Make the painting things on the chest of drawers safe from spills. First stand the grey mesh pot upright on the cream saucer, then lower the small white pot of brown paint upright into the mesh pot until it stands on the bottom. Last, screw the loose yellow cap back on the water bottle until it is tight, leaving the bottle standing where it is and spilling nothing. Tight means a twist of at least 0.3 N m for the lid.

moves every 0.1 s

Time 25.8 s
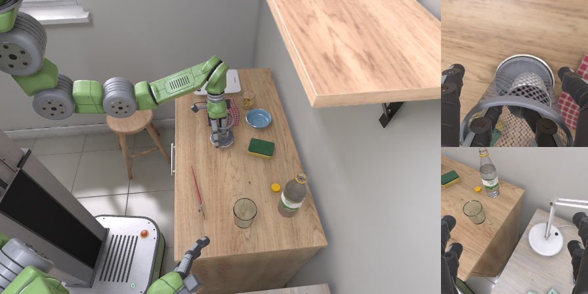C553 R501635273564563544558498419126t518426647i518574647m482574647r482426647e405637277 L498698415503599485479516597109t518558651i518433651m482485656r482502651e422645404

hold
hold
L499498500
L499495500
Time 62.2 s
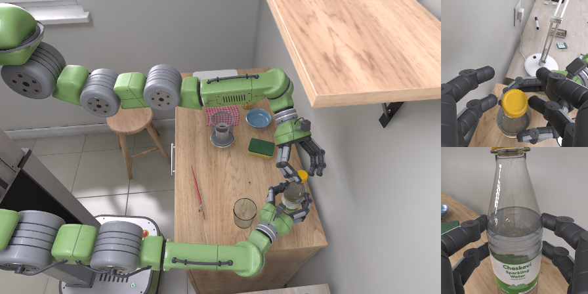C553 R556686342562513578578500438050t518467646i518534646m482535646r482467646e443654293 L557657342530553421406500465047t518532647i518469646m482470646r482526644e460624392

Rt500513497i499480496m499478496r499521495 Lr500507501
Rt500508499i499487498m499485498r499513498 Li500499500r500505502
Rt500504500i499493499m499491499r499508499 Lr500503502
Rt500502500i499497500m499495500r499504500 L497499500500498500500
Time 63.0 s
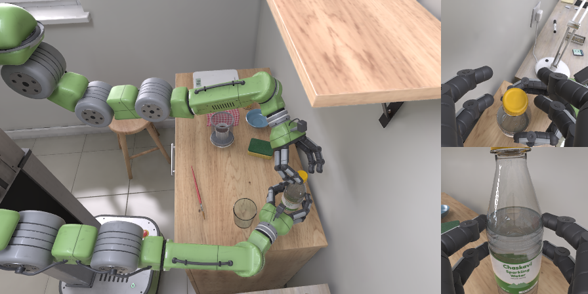C553 R556686342562512578578500438055t518465646i518536647m482538646r482465647e443653293 L557657342543553427414500449049t518533647i518468646m482467646r482532646e453634390

Rt500515496i499478495m499476495r499522494 L495498500500468500500e465535484
Re502503500 L495497499500466500500e481517489
Rt500512497i499482496m499480496r499519495 L496498499500466500500
Rt500509498i499486497m499484497r499514497 L496498499500465499500
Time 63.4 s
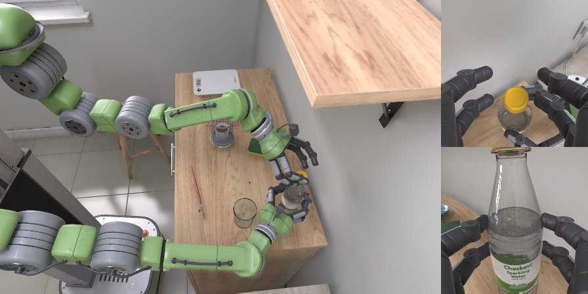C553 R556686342562512578578500438051t518467646i518534646m482536646r482467646e443654293 L556656343573554459451499413049t518533647i518468646m482467646r482532646e439645383

Rt500506499i499490498m499488498r499510498 L495498498501466499500
Rt500503500i499493499m499491499r499507499 L496497498501468499500
Rt500502500i499495499m499493499r499505499 L497498498501475499500
L498499499500483500500
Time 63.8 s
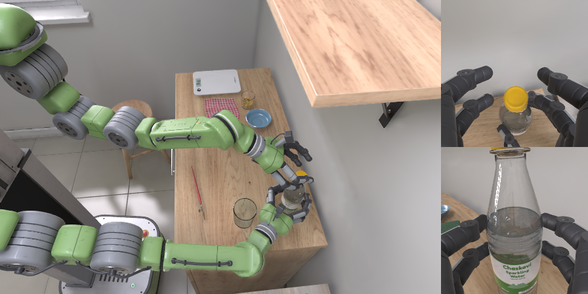C553 R556686342562512578578500438053t518465646i518535646m482537646r482465646e443654293 L556655343584553491489500401049t518533647i518468646m482467646r482532646e433646374

Rt500506499i499492499m499489499r499510499 L499499500500491500500
Rt500511498i499485498m499483497r499517497
Rt500514497i499480496m499478495r499521495
hold
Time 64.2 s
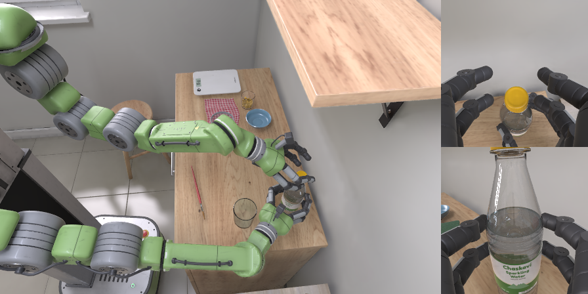C553 R556686342562512578578500438052t518466646i518534646m482536646r482466646e443654293 L556655344585553495494500400049t518533647i518468646m482467646r482532646e433646372

Rt500512497i499483496m499481496r499518496
Rt500508499i499489498m499486498r499513498
Rt500507499m499487498r499512498 Lt500495501i500501502m500502501r500499502
Lt500479503i500507505m500507505r500494505
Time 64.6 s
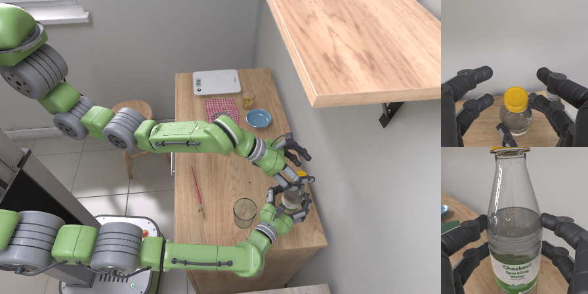C553 R556686342562512578578500438052t518466646i518534646m482536646r482466646e443654293 L556655343585553495494500400047t518530647i518468647m482468647r482532647e433646372

Ri499490498 Lt500457500i500513507m500514508r500484508
Lt500441489i500519507m500519507r500479507
Lt500446481i500517504m500517504r500480504
hold
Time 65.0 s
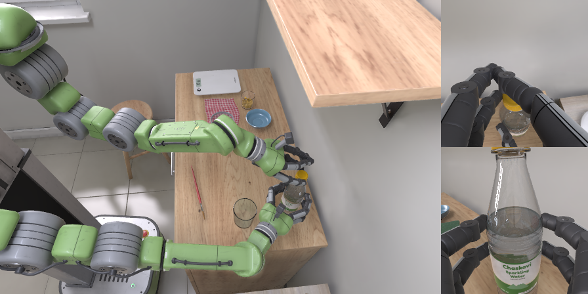C553 R556685342562512578578500438052t518466646i518535646m482536646r482466646e443654293 L556655343585553495494500400000t518479645i518471657m482478656r482522657e433646372

Li500513500m500510500r500486499
Lt500483487i500516499m500512499r500485498
Lt500485488i500516500r500484497
Rt500506498i499491498m499489498r499511498 L500501501500501500500i500515499m500513498r500485498
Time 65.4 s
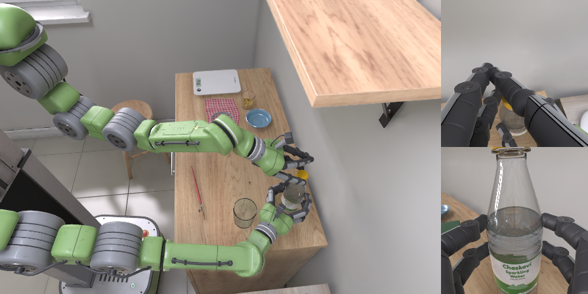C553 R556685342562513578578500438052t518466646i518535646m482536646r482466646e443654293 L555654343585553495494500400000t518477644i518467658m482477657r482521657e433646372

Rt500506499i499492499m499490499r499509499 L499501500500502500500t500485487i500515500m500515498r500486498
Rt500505499i499493499m499491499 L499502500501504500500t500485486i500514500m500517498r500485497
Rt500506499i500491499m500489499 L499502500501506500500m500518497r500481496
Rt500507499i500489498m500487498r500511498 L500502501500507500500t500485485i500513500m500520497r500480496
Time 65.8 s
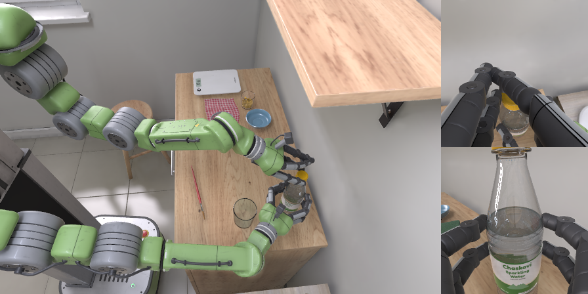C553 R556686342562513578578500438053t519466646i518535646m482537646r482466646e443654293 L555655343584553490488500401000t518478643i518467658m482478658r482520657e433646373

Rt500508498i500488498m500486498r500513497 L500502501500508500500t500483484i500512500m500524495
L499502501500509500500t500487487i500511500m500525495r500479495
L499501501500509500500t500486485i500510500m500527494r500476494
Rt500507499r500512498 L499501502500508501500m500528493r500474494
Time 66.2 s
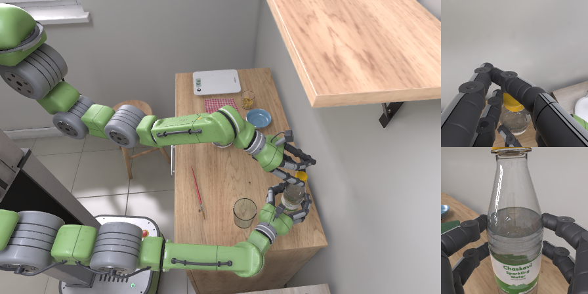C553 R556686342562512578578500438052t519466646i518535646m482537646r482466646e443654293 L555655343582553480476500403000t518478642i518467658m482480658r482522658e433646376

L499501501500508501500t500487487i500509500m500529493r500475494
L499501501500508500500t500486486i500508500m500529492r500472493
L499501501500509500500t500488487m500530492r500470492
Ri500490499m500487498r500511498 L499501501500509500500t500487486m500531491r500468491
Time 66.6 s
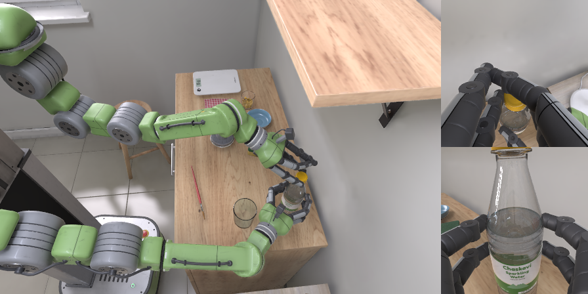C553 R556686342562512578578500438052t519466646i518535646m482536646r482466646e443654293 L556655343579553471466500406000t518479641i518467658m482481657r482523658e434646378

Rt500506499m500488498 L499501501500509500500i500507500m500532490r500466490
L499501501501508500500t500485485m500533490r500463489
Ri500491499r500510498 L499500501501508500500t500489489m500534489r500461488
L499501501500509500500t500487488i500507500m500535488r500460487
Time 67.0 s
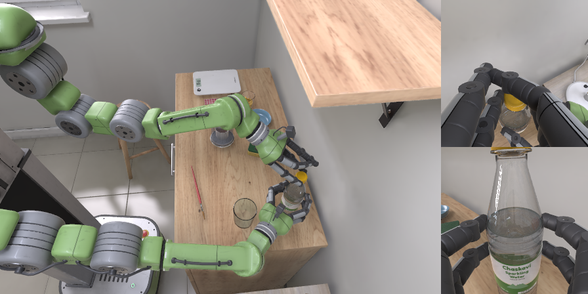C553 R556686342562512578578500438053t519466646i518535646m482536646r482466646e443654293 L556655343576553463456500410000t518478640i518466658m482481657r482523657e435646380

L499501501500509500500t500488489i500507500m500536487r500458486
Ri500490499r500511498 L499501501500509500500t500488488m500537487r500456485
L499501501500509500500t500489489m500538486r500455484
L499501501500509500500t500488489i500506500r500453483
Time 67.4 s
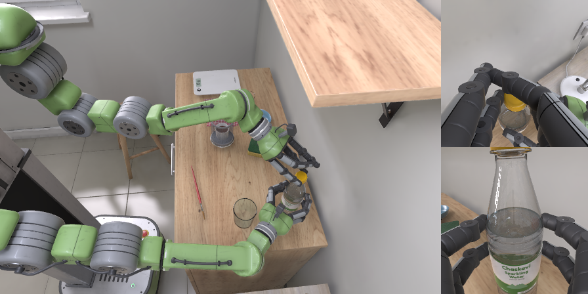C553 R556686342562512577578500437053t519466646i518535646m482536646r482466646e443654293 L556655343572553455447500415000t518478640i518466658m482482657r482523657e437645383

Rt500507498m500487498r500512497 L499501501500509500500t500489490m500542484r500452482
L499501501500509500500m500543483r500451481
L499501501500509500500t500490491i500507500m500544482r500450480
Rt500509498i500489498m500486498r500514497 L499501501500509500500t500490492
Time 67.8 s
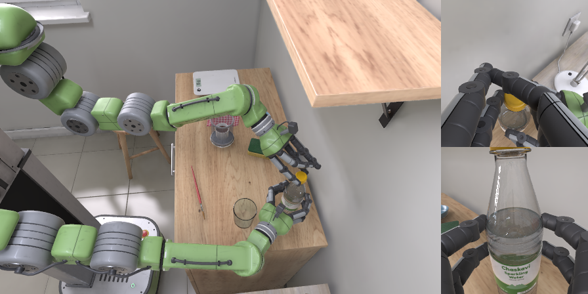C553 R556686342562512577578500437052t519466646i518534646m482536646r482466646e443654293 L556655343566553446436500423000t518479640i518466658m482482657r482523657e440643385

Rt500510499i500487498m500484498r500516497 L499501501501509500500t500488491i500507499m500545481
Rt500511498i500486497m500483497r500517496 L499501500501509500500t500490492i500507499m500546480
Rt500510498m500484497 L499501500500509501500t500489491i500507499m500547480
Rt500508498i500489498m500486498r500514497 L499501501500509501500t500485488i500508498m500548479
